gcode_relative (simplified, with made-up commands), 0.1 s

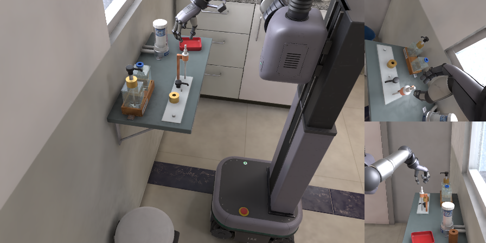R 395 -37 191, 0 0 -100, 86 51 0, 27, tips 13 20 105, 20 59 106, 5 59 105, -9 34 55. Base. Camera 249 934 742, 11 -70 -70, -99 -17 1

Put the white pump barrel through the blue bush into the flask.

G91 G1 X-0.4 Y-0.1 Z-11.0 A0.0 B0.0 C0.0 S26.8
